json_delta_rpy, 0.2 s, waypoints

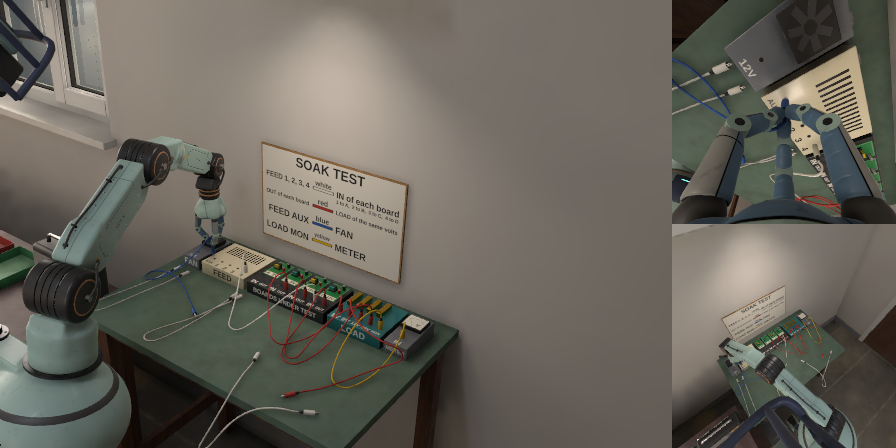R 602 188 102, 1 0 -100, 51 -86 0, 1, tips 0 -7 146, 10 4 148, -7 4 146. Base. Camera -757 -1201 1131, 74 51 -45, 58 -81 3

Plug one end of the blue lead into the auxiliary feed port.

{"arm": {"position": {"x": -0.8, "y": -1.2, "z": -4.0}, "grip": 0.00, "thumb": {"thumb_x": 0.0, "thumb_y": 4.0, "thumb_z": -1.0}, "index": {"index_x": -15.0, "index_y": -3.0, "index_z": -8.0}, "middle": {"middle_x": 1.2, "middle_y": -0.7, "middle_z": -0.5}}}
